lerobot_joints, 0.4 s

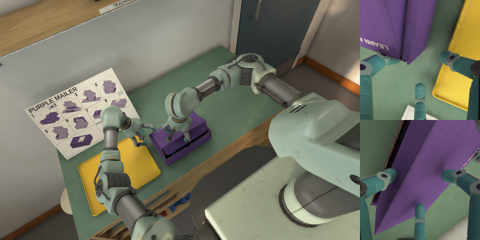R joints 82 13 -88 107 106 -114 131, 473 8 956, 23 0 -97, 97 -1 23, 73, tips 0 -47 147, 38 22 147, -37 22 147. L joints 58 20 -46 61 105 -114 15, 601 137 866, -6 -35 -94, -65 72 -22, 65, tips 0 41 146, 34 -21 147, -36 -20 147. Torso joints 409. Base. Camera 51 164 1670, 54 -21 -82, -53 -84 -13
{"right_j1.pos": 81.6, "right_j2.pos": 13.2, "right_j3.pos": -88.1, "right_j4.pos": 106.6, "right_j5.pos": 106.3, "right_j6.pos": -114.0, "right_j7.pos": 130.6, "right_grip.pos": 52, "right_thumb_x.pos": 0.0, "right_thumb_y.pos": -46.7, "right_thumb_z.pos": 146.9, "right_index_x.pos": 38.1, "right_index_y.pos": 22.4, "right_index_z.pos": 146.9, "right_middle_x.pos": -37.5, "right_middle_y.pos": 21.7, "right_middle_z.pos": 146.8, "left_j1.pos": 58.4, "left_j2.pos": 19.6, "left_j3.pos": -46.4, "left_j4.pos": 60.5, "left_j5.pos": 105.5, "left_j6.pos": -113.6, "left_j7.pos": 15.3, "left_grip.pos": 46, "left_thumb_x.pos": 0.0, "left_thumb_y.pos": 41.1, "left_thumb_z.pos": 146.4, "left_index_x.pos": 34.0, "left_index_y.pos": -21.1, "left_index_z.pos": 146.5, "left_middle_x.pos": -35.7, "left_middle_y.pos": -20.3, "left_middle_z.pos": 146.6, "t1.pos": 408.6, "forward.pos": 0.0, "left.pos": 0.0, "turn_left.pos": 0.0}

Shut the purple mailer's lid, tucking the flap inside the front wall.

{"right_j1.pos": 81.2, "right_j2.pos": 13.2, "right_j3.pos": -88.3, "right_j4.pos": 106.9, "right_j5.pos": 104.6, "right_j6.pos": -114.0, "right_j7.pos": 130.9, "right_grip.pos": 40, "right_thumb_x.pos": 0.0, "right_thumb_y.pos": -37.7, "right_thumb_z.pos": 145.9, "right_index_x.pos": 37.9, "right_index_y.pos": 22.5, "right_index_z.pos": 147.0, "right_middle_x.pos": -37.6, "right_middle_y.pos": 21.6, "right_middle_z.pos": 147.0, "left_j1.pos": 58.2, "left_j2.pos": 19.6, "left_j3.pos": -46.7, "left_j4.pos": 61.3, "left_j5.pos": 105.1, "left_j6.pos": -113.6, "left_j7.pos": 15.2, "left_grip.pos": 49, "left_thumb_x.pos": 0.0, "left_thumb_y.pos": 41.2, "left_thumb_z.pos": 147.3, "left_index_x.pos": 44.3, "left_index_y.pos": -16.3, "left_index_z.pos": 146.5, "left_middle_x.pos": -36.0, "left_middle_y.pos": -20.4, "left_middle_z.pos": 146.6, "t1.pos": 408.6, "forward.pos": -0.1, "left.pos": 0.0, "turn_left.pos": 0.0}
